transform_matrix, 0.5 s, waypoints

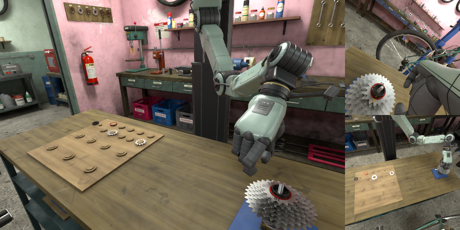R 752 264 167, 2 -5 -100, 90 -44 4, 25, tips 22 26 129, 22 87 130, 8 52 88, -13 48 78. Base. Camera 1150 226 450, -86 -36 -37, -37 93 -5
matrix: 0.438 0.899 0.022 0.752 0.899 -0.436 -0.047 0.264 -0.033 0.041 -0.999 0.167; gripper: 0.025; thumb: 0.022 0.026 0.129; index: 0.022 0.087 0.130; middle: 0.008 0.052 0.088; ring: -0.013 0.048 0.078
base: 0.000 0.000 0.000

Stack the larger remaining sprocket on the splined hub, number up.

matrix: 0.450 0.893 0.013 0.676 0.892 -0.450 -0.037 0.092 -0.027 0.029 -0.999 0.141; thumb: 0.022 0.025 0.128; index: 0.022 0.086 0.130; middle: 0.008 0.052 0.089; ring: -0.013 0.048 0.079
